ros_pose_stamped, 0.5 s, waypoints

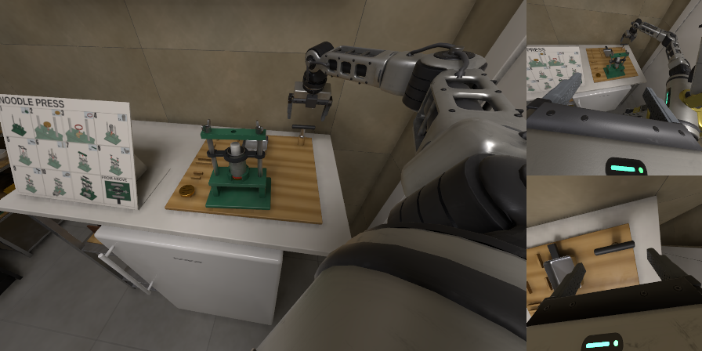R 486 -610 150, 23 -23 -95, -75 -66 -2, 110. L 357 215 558, 26 -83 -49, -96 -29 0, 110. Base. Head -42 43. Camera 102 -56 466, 54 -49 -68, -67 -74 0
right_pose: {position: {x: 0.4859, y: -0.6099, z: 0.1497}, orientation: {x: 0.898, y: -0.407, z: 0.154, w: 0.060}}
right_gripper: {position: 0.1100}
left_pose: {position: {x: 0.3566, y: 0.2151, z: 0.5576}, orientation: {x: 0.696, y: -0.513, z: 0.404, w: 0.299}}
left_gripper: {position: 0.1100}
base: {forward: 0.0000, left: 0.0000, turn_left: 0.000}
head: {pan: -0.732, tilt: 0.750}

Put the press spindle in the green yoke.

right_pose: {position: {x: 0.5015, y: -0.6269, z: 0.0929}, orientation: {x: 0.898, y: -0.404, z: 0.160, w: 0.068}}
